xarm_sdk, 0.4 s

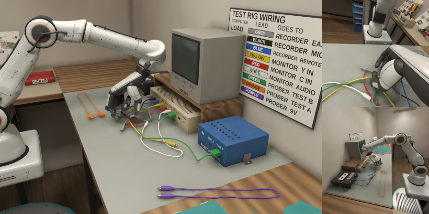R 517 -127 28, -9 -31 -95, -85 51 -8, 6, tips 24 47 155, 25 86 157, 9 62 105, -14 57 93, -30 56 85. Base. Camera 223 -1093 519, 39 83 -40, 90 -43 0
arm.set_servo_cartesian([516.8, -126.6, 28.3, -175.1, -18.1, -122.6])
arm.set_gripper_position(36)
arm.move_thumb(24.3, 47.0, 155.0)
arm.move_index(25.2, 86.2, 156.8)
arm.move_middle(9.3, 62.0, 105.1)
arm.move_ring(-14.1, 56.7, 93.4)
arm.move_little(-30.1, 55.6, 84.8)
base.move(0.0, 0.0, 0.0)

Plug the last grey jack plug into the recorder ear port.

arm.set_servo_cartesian([511.4, -136.7, 26.1, -174.8, -16.0, -124.3])
arm.move_index(25.1, 86.1, 156.2)
arm.move_middle(9.2, 62.2, 104.5)
arm.move_ring(-14.2, 57.2, 92.8)
arm.move_little(-30.0, 55.6, 84.8)
